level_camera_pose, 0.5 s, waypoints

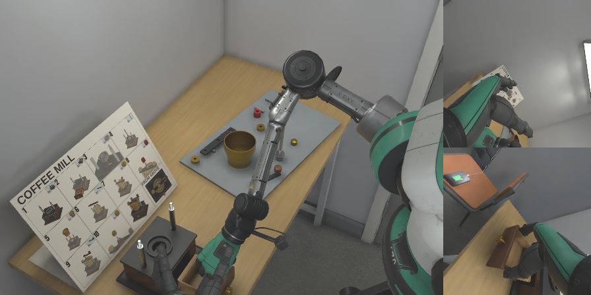R -20 1039 635, -26 96 14, -49 -1 -87, 84, tips 15 -1 124, 24 97 125, 7 97 125, -10 42 56, -22 42 51. L -44 700 479, 6 -17 98, 99 -12 -8, 96, tips 15 12 123, 21 -106 124, 4 -106 125, -13 -107 122, -28 -104 102. Base. Camera 1096, 0 69 73, 100 0 0
R495760409474596514451499413084t500500500i500500500m500500500r500500500l500500500 L489675370506483598599488492096t500500500i500500500m500500500r500500500l500500500 B500500500

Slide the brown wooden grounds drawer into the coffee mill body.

R491760411474596514451499413069t502531499i499483501m500487499 L489675369506483598599488492096
